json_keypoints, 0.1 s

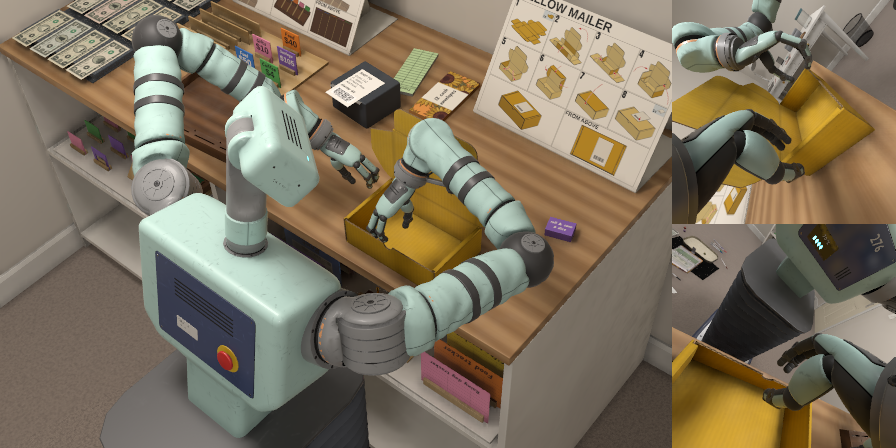R 408 -11 911, 10 4 -99, -94 32 -8, 35, tips 13 16 104, 18 64 105, 4 63 105. L 478 136 898, 25 -20 -95, -19 95 -25, 31, tips 13 -18 105, 18 -61 105, 4 -61 105. Base. Camera -508 -832 2230, 47 50 -72, 67 -74 -8
{"right": {"points": [395.3, -16.0, 1030.0, 433.8, -20.1, 913.1, 381.5, -2.2, 908.4], "thumb": [12.9, 15.6, 104.1], "index": [18.1, 63.9, 105.2], "middle": [3.7, 63.3, 105.0]}, "left": {"points": [448.6, 160.7, 1012.0, 473.3, 160.4, 891.8, 482.8, 112.3, 904.6], "thumb": [12.7, -17.6, 104.7], "index": [17.5, -60.9, 105.3], "middle": [3.6, -60.8, 105.3]}, "base": [0.0, 0.0, 0.000]}

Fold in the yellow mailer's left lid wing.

{"right": {"points": [400.5, -24.5, 1033.4, 441.0, -31.9, 916.5, 385.7, -3.7, 912.1], "thumb": [12.8, 11.7, 104.1], "index": [18.1, 66.7, 105.2], "middle": [3.7, 66.6, 105.0]}, "left": {"points": [462.1, 181.9, 1018.4, 469.9, 176.2, 895.8, 484.4, 126.9, 910.8], "thumb": [12.7, -15.7, 104.5], "index": [17.8, -62.3, 105.4], "middle": [3.6, -62.8, 105.3]}, "base": [0.2, 0.0, 0.000]}
